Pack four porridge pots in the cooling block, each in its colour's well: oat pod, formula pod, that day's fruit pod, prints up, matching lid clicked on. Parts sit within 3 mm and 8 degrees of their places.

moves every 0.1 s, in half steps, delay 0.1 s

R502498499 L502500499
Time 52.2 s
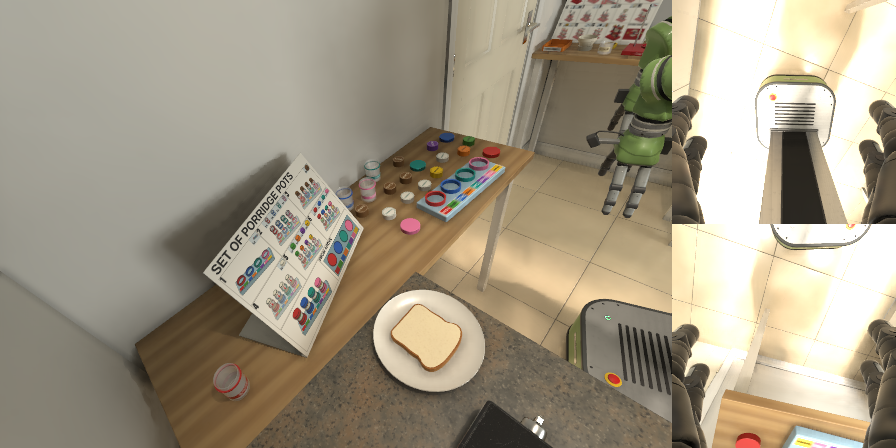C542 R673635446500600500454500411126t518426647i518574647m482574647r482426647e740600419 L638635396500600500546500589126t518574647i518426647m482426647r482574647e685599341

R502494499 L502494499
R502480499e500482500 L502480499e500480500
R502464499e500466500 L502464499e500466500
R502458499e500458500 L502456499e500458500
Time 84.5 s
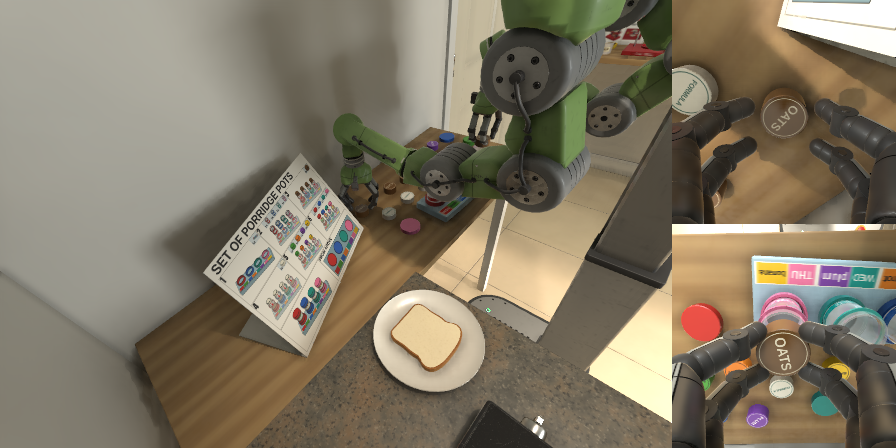C542 R593637479500600500428500431023t519480645i518519645m482519646r482480645e640601423 L490660445500600500400500510045t519530646i518470646m482470647r482530647e541600387

R501524499i500501500m500501500r500499500 L501516499t500494500i500504500m500506500r500495500
R501512499t500499500i500501500m500501500r500499500 L501508499t500496500i500504500m500506500r500495500
R503504497t500498500i500502500m500502500r500498500 L501504499t500497500i500503500m500506500r500495500
Rt500497500i500503500m500503500r500498500 Lt500496499i500506498m500505498r500495498
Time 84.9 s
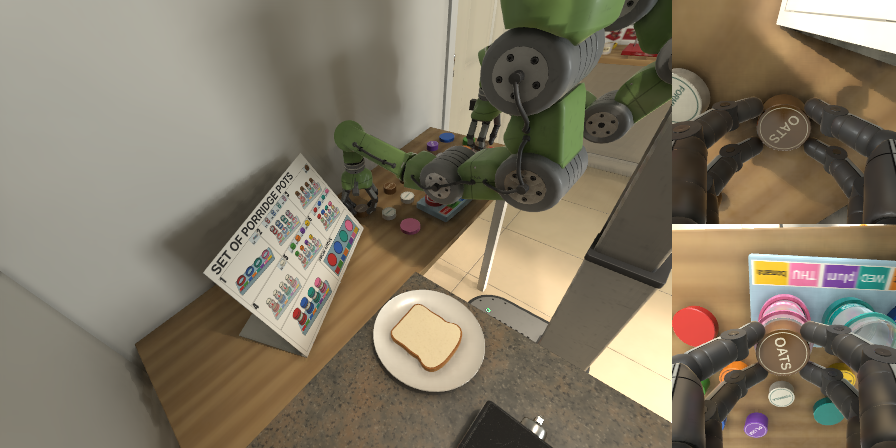C542 R593642479500600500428500431027t519478646i518521646m482521646r482478646e640603423 L490663445500600500400500510030t519523646i518476646m482477647r482524647e541601387

Rt499492500i500508500m500509500r500493500 Lt500492498i500512497m500511497r500489497
Rt499492500i500508500m500510500r500492500 Lt500490497i500515495m500513495r500487495
R499492499t499495501m500507501r500494501 L501492499i500514496r500487496
R496480499m500502501 L503480497
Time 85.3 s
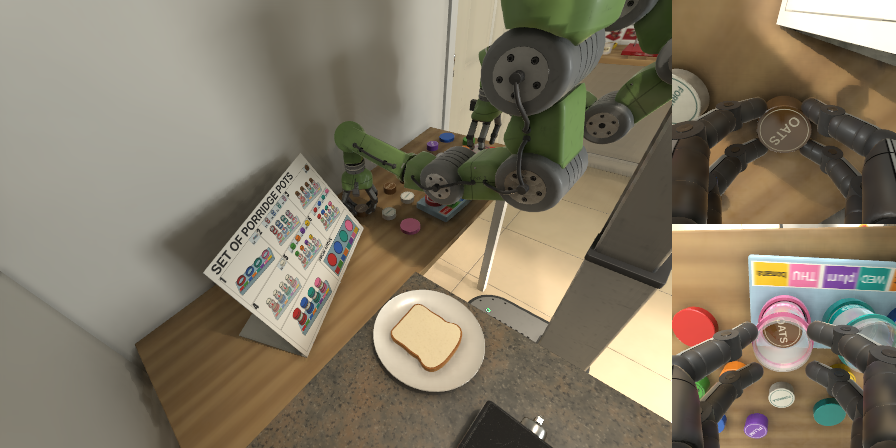C542 R593642479500600500428500431042t519470646i518528646m482529646r482471646e640603423 L490663445500600500400500510025t519520646i518479646m482480646r482521646e541601387

R480470500 L514462497
R455466504t500501500i500500501 L531440496500496500500m500510497r500489497
R427472510 L551430496500490500500t499491497
R407484513 L568432496500486500500
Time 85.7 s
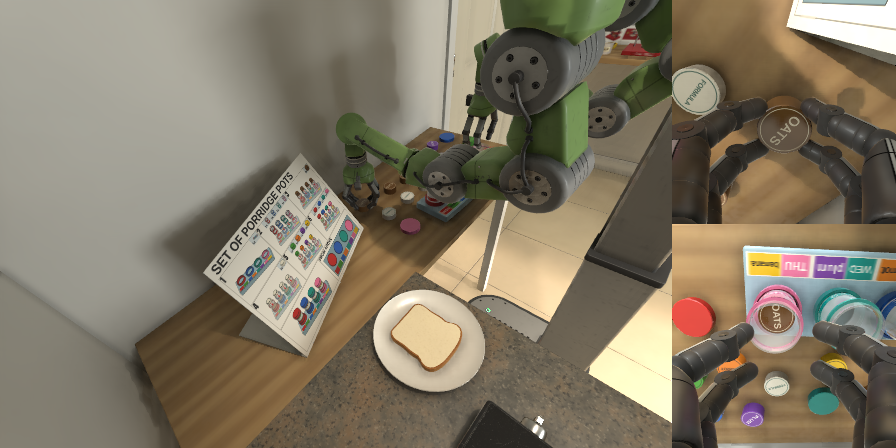C542 R586636480500600500428500431044t518470647i518530646m482530647r482469647e635599430 L494654445500600501400500508025t519520646i518479646m482481645r482520646e545598384

R396494514 L582442495499484499500
R391500515 L590450495499480499500t499492497i500512496m500509497r500490497
R391506515e426496548 L596456492499480499500e533500474
R394510515e427486541 L597460491499480499500e529506475
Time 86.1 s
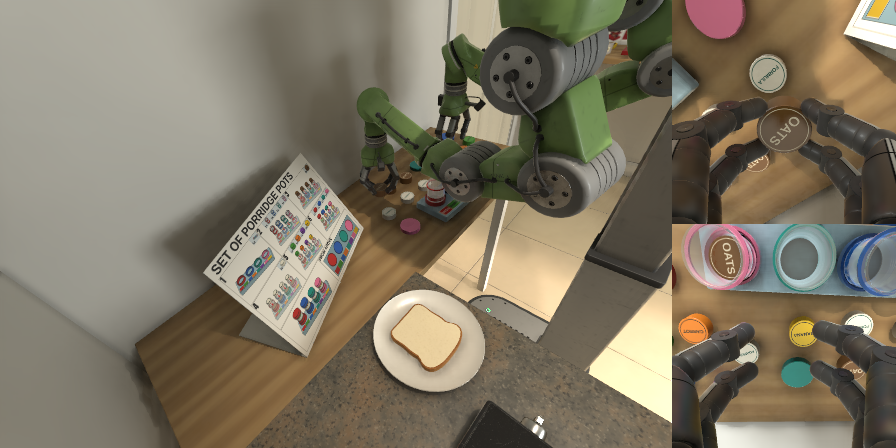C542 R564635483501600500428501431044t518470647i518530647m482530647r482470647e620598442 L512642444499600501400499495025t519520646i518479646m482480646r482520646e553597378

R408512512e437488534 L599466492500480497500e525502477
R432510507 L602472492498478496500
R459506505 L602478492497478497500
L603484493499480499500
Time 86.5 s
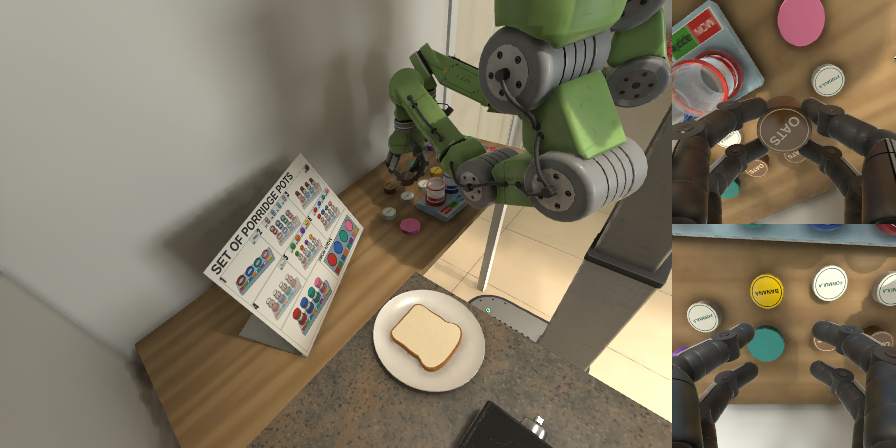C542 R547638485501600500428501431044t518470647i518530647m482530647r482470647e609596447 L532635443499600501402499480025t519520646i518479646m482480646r482520646e558597373

R499498501 L589496494500484497500
L561508494500488497500
R501500499 L531512496
L513506498
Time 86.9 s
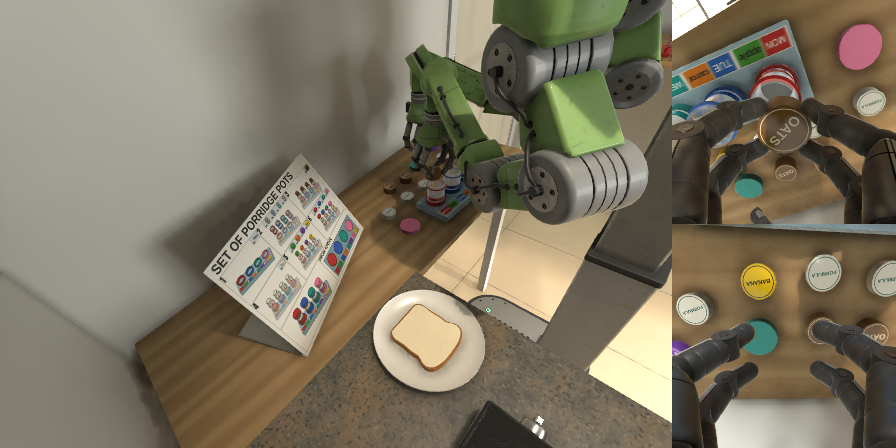C542 R546638486500600500428500431044t518470647i518530647m482530647r482470647e609597447 L547635442499600500405499470025t519520646i518479646m482480646r482520646e559599370

hold
L501500499
hold
L503504497
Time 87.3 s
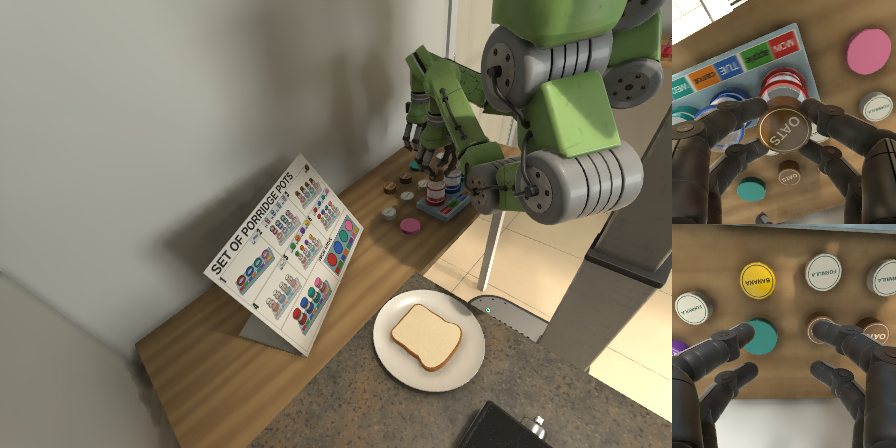C542 R545638486500600500428500431044t518470647i518530647m482530647r482470647e609597447 L548636442500600500405500470025t519520646i518479646m482480646r482520646e560599370

R501498499500498500500 L503514500500498500500
L503524500t500496499i500506498m500504499r500495499e501512499
L500530500t500501500i500501500m500501500r500499500e500508494
L500526497i500499500m500499500r500501500e501504493
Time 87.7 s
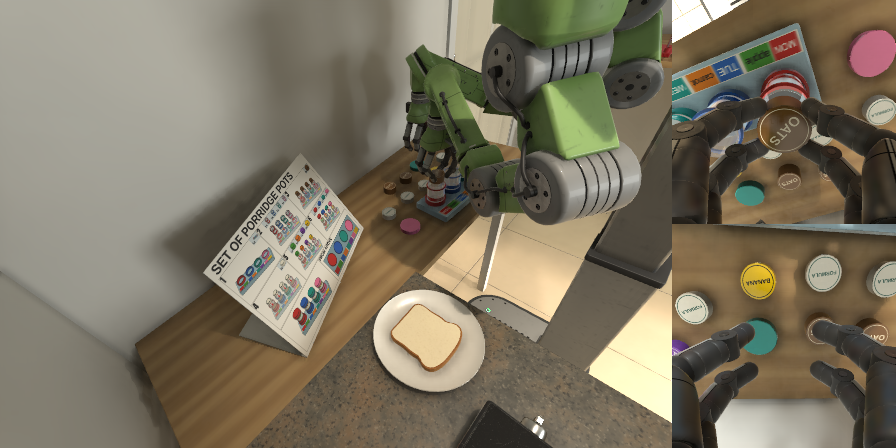C542 R546638486500600500429500430044t518470647i518530647m482530647r482470647e609597447 L548639442500600500405500469025t519520646i518479646m482480646r482520646e560601369

L501514499t500502500i500499500m500498500r500502500
Lt500502500i500498500m500498500r500502500
Lt500502500i500497500m500497500r500503500
Lt499507500i500492500m500492500r500508500
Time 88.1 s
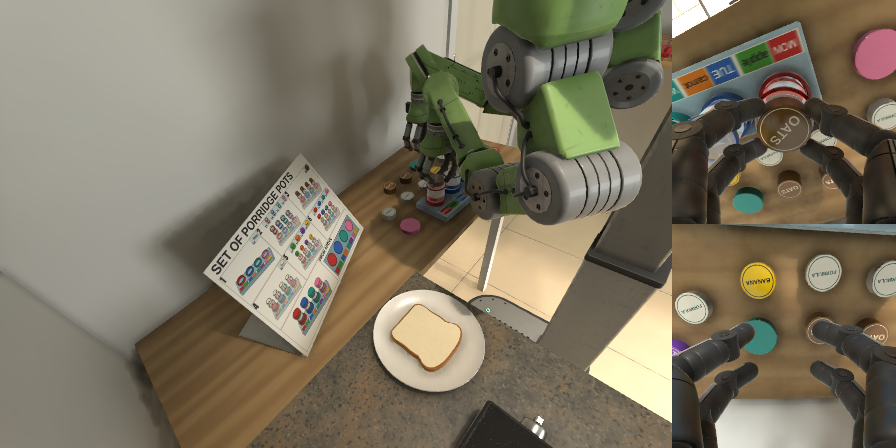C542 R546638486500600500429500430044t518470647i518530647m482530647r482470647e609597447 L548642442500600500405500469030t519523646i518477646m482478646r482522646e560601369

Lr500510500
R497504497 L500492497i500495500r500510501
R491510495 L499478499m500498501r500504501
R481524491 L484468499500494500500m500499501r500500501
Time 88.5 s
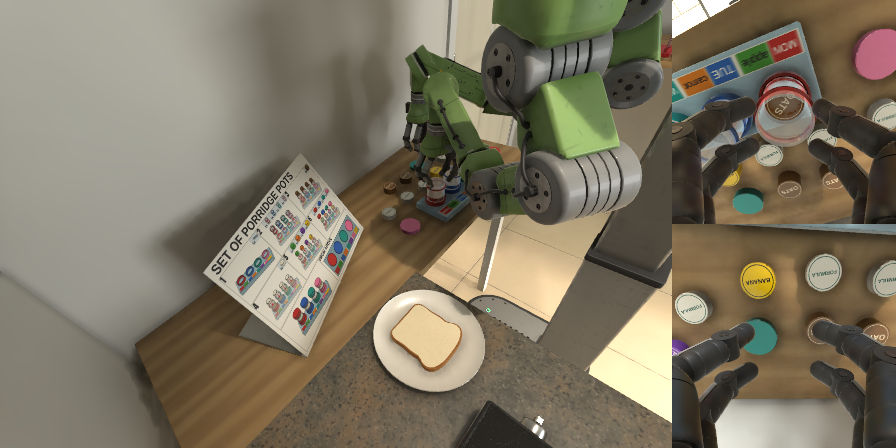C542 R545639486500600500429500430044t518470647i518530647m482530647r482470647e608598447 L548641442500600500405500469044t518529646i518470646m482471646r482532646e560600369

R470544488 L462466499500482500500r500498500
R460558484 L439472500500472500500
R453564483 L425486503499466501500
R454558484 L419502503499462501500
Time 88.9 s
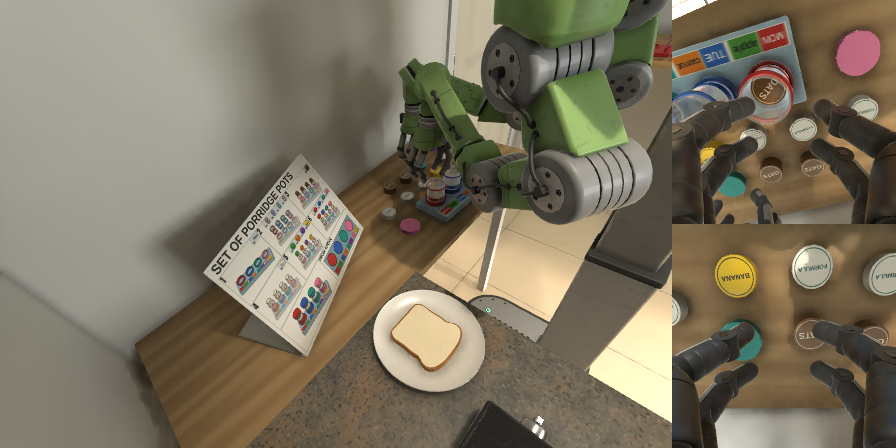C542 R538648483501600500429500430044t518470647i518530647m482530647r482470647e603603448 L539635442500600500410501456044t518530646i518470646m482470647r482530646e558597372

R467542488 L419510503500462500500
R483522492 L431514500501466501500
R496508496 L445512500500474503500
L465508499500484503500
